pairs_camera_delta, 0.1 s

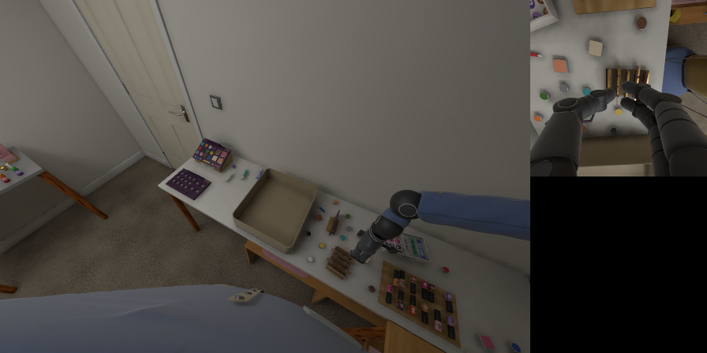R 411 333 786, 0 65 76, -61 60 -51, 8, tips 0 -16 176, 15 14 178, -15 14 178. Base. Camera 969, -1 -65 -76

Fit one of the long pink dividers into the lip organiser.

position x=+1 y=+9 z=+11 rotation rx=+0.2 ry=+0.1 rz=+0.0 grip=-1 thumb thumb_x=+0 thumb_y=+0 thumb_z=+0 index index_x=+0 index_y=+0 index_z=+0 middle middle_x=+0 middle_y=+0 middle_z=+0 | base forward=+0 left=+0 turn_left=+0.0
